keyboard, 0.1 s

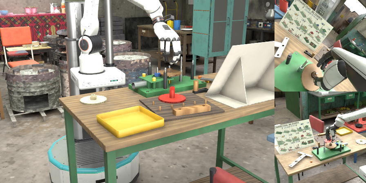R 165 315 1574, -2 100 0, 49 0 -87, 40, tips 22 36 177, 34 97 178, 9 97 178, -14 57 94, -30 55 84. Base. Camera 440, 0 29 96, 100 1 0

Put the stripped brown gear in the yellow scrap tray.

> f10 x8 thumb 0 3 0 index 0 -3 0 middle 0 -2 0
